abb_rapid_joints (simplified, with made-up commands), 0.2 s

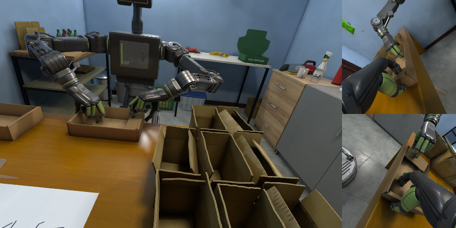R joints 91 33 -93 78 114 -64 -49, 531 -92 20, 1 -8 -100, 5 100 -8, 60, tips 15 10 124, 24 88 125, 7 83 125, -10 40 66, -21 39 60. L joints 63 45 -57 92 106 -57 -52, 525 108 44, 20 -29 -93, -12 94 -32, 40, tips 15 -21 124, 23 -77 125, 6 -76 125, -10 -40 65, -21 -39 59. Torso joints 234. Base. Camera 1134 191 384, -89 5 -46, 0 99 11
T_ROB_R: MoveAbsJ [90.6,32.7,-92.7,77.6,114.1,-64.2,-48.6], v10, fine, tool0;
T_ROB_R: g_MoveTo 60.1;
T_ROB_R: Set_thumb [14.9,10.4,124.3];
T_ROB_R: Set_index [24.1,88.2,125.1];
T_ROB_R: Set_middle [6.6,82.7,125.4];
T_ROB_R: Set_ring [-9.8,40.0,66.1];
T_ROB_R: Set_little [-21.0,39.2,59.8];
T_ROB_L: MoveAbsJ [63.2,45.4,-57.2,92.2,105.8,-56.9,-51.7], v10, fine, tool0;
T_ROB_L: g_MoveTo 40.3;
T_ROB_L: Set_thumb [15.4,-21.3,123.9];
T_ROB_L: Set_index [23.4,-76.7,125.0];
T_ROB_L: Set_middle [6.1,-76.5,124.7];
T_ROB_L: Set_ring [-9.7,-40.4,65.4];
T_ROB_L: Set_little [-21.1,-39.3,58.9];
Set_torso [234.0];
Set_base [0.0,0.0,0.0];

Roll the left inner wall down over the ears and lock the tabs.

T_ROB_R: MoveAbsJ [90.4,32.2,-93.7,77.5,113.2,-64.2,-48.2], v30, fine, tool0;
T_ROB_R: g_MoveTo 60.4;
T_ROB_R: Set_thumb [15.1,10.1,124.2];
T_ROB_R: Set_index [24.1,88.6,126.2];
T_ROB_R: Set_middle [6.5,82.2,125.9];
T_ROB_R: Set_little [-21.1,39.3,59.5];
T_ROB_L: MoveAbsJ [66.2,43.2,-59.7,90.7,102.5,-60.9,-52.0], v60, fine, tool0;
T_ROB_L: g_MoveTo 35.1;
T_ROB_L: Set_thumb [15.4,-24.8,123.0];
T_ROB_L: Set_index [23.0,-75.3,124.6];
T_ROB_L: Set_middle [6.2,-74.5,124.6];
T_ROB_L: Set_ring [-9.7,-40.4,63.3];
T_ROB_L: Set_little [-20.5,-39.3,57.9];
